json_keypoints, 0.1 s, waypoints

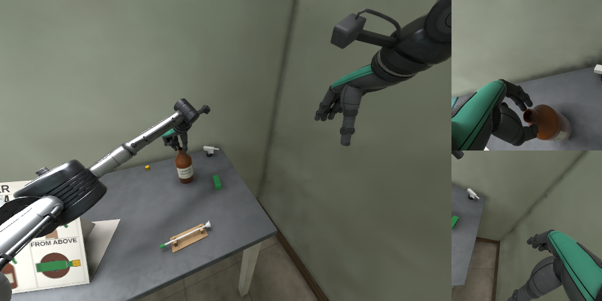R 443 -211 1254, 0 0 -100, 100 0 0, 96, tips 15 -12 123, 21 106 124, 4 106 125, -13 107 122, -28 104 102. L 637 237 1039, 0 0 -100, -57 -82 0, 32, tips 15 -23 125, 23 -70 125, 6 -69 125, -9 -41 66, -21 -39 60. Base. Camera 107 6 1413, 82 6 -58, 7 -100 0
{"right": {"points": [442.7, -211.0, 1374.4, 384.8, -211.1, 1254.4, 500.8, -211.1, 1254.5], "thumb": [14.9, -12.0, 123.1], "index": [21.1, 105.6, 124.2], "middle": [4.0, 106.3, 125.3], "ring": [-12.5, 106.7, 121.6], "little": [-28.1, 104.4, 102.2]}, "left": {"points": [636.7, 236.9, 1158.8, 622.0, 215.4, 1038.8, 651.6, 258.0, 1038.8], "thumb": [15.0, -22.8, 124.6], "index": [23.3, -69.7, 125.4], "middle": [6.1, -69.5, 125.4], "ring": [-9.5, -40.6, 66.1], "little": [-20.9, -39.1, 59.8]}, "base": [0.0, 0.0, 0.000]}

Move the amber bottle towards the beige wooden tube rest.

{"right": {"points": [442.6, -211.1, 1374.7, 384.5, -211.1, 1254.8, 500.5, -211.0, 1254.7]}, "left": {"points": [636.7, 236.9, 1158.8, 624.5, 219.0, 1038.9, 649.1, 254.4, 1038.8], "thumb": [15.0, -27.7, 124.6], "index": [23.3, -64.8, 125.4], "middle": [6.1, -64.5, 125.4], "ring": [-9.5, -40.2, 65.4], "little": [-21.2, -39.1, 59.5]}, "base": [0.1, -0.1, -0.001]}
